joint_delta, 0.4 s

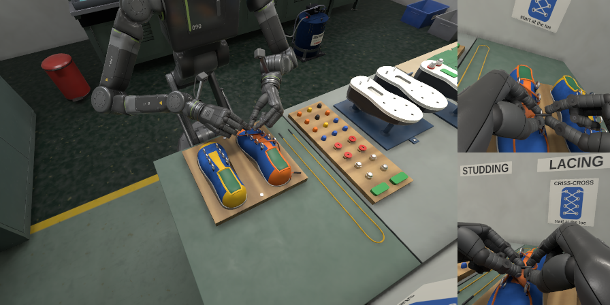R joints 26 41 -39 117 1 -23 78, 519 -72 105, 47 70 -54, 78 -4 63, 0, tips 15 39 124, 16 55 126, 6 44 69, -10 41 61, -22 40 55. L joints 33 18 -39 113 17 -52 82, 520 -43 102, 22 -83 -50, -98 -19 -11, 0, tips 15 -37 125, 16 -56 126, 7 -44 74, -10 -40 66, -21 -39 60. Torso joints 238. Base. Camera 928 -312 604, -56 24 -80, 45 89 -4

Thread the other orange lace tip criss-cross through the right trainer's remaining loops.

Rt501505498i501495499m500500500r500500500l500500500 Lt501492497i501509497m500500497r500500497l501500497
